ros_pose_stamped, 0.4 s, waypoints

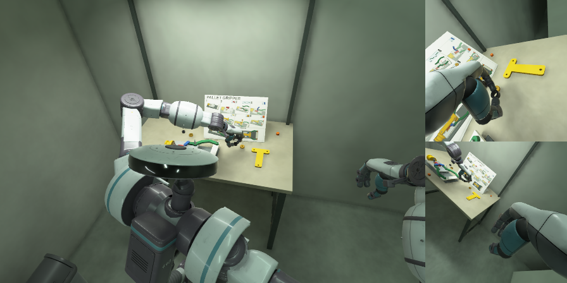R 528 -500 385, 0 1 -100, 81 59 0, 28, tips 22 33 153, 34 82 155, 9 82 154. L 753 176 86, 2 0 -100, -94 35 -2, 8, tips 24 -37 133, 26 -76 135, 9 -55 79. Base. Camera -159 -375 1075, 58 46 -67, 58 -81 -6
right_pose: {position: {x: 0.5278, y: -0.4996, z: 0.3853}, orientation: {x: -0.454, y: -0.891, z: -0.003, w: 0.001}}
right_gripper: {position: 0.0284}
right_thumb: {thumb_x: 0.0215, thumb_y: 0.0331, thumb_z: 0.1534}
right_index: {index_x: 0.0340, index_y: 0.0818, index_z: 0.1546}
right_middle: {middle_x: 0.0091, middle_y: 0.0821, middle_z: 0.1544}
left_pose: {position: {x: 0.7535, y: 0.1763, z: 0.0855}, orientation: {x: -0.569, y: 0.822, z: -0.006, w: 0.007}}
left_gripper: {position: 0.0079}
left_thumb: {thumb_x: 0.0238, thumb_y: -0.0374, thumb_z: 0.1328}
left_index: {index_x: 0.0264, index_y: -0.0763, index_z: 0.1350}
left_middle: {middle_x: 0.0087, middle_y: -0.0550, middle_z: 0.0790}
base: {forward: 0.0000, left: 0.0000, turn_left: 0.000}

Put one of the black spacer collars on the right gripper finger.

right_pose: {position: {x: 0.5280, y: -0.4994, z: 0.3845}, orientation: {x: -0.454, y: -0.891, z: -0.002, w: 0.001}}
right_gripper: {position: 0.0288}
right_thumb: {thumb_x: 0.0217, thumb_y: 0.0335, thumb_z: 0.1531}
right_middle: {middle_x: 0.0090, middle_y: 0.0822, middle_z: 0.1544}
left_pose: {position: {x: 0.6556, y: 0.2874, z: 0.1053}, orientation: {x: -0.607, y: 0.794, z: -0.001, w: 0.002}}
left_gripper: {position: 0.0000}
left_thumb: {thumb_x: 0.0249, thumb_y: -0.0414, thumb_z: 0.1315}
left_index: {index_x: 0.0269, index_y: -0.0715, index_z: 0.1331}
